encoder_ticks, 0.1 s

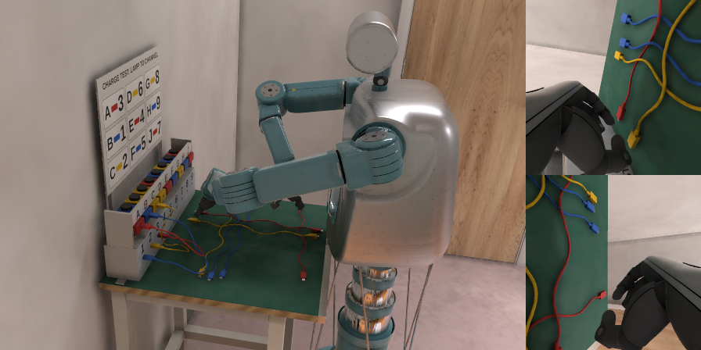R joints 92 1 -121 113 94 -108 158, 251 -133 76, -46 -34 -82, 59 -81 1, 10, tips 17 29 106, 17 65 108, 7 43 74. L joints 79 11 -105 77 48 -23 -14, 549 -71 37, 57 -4 -82, 7 100 0, 9, tips 17 -30 106, 18 -64 108, 7 -43 74. Torso joints 317. Base. Camera 155 1277 847, 13 -89 -43, -98 -17 5
3089,2055,672,3335,3122,815,3850,10,17,29,106,17,65,108,7,43,74,2946,2175,849,2921,2598,1792,1892,9,17,-30,106,18,-64,108,7,-43,74,317,0,0,2048

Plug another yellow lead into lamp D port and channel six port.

3073,2034,679,3284,3192,848,3923,10,17,29,106,17,65,107,7,43,75,2950,2152,824,2869,2642,1826,1863,9,18,-29,106,17,-64,108,7,-43,74,318,0,0,2048
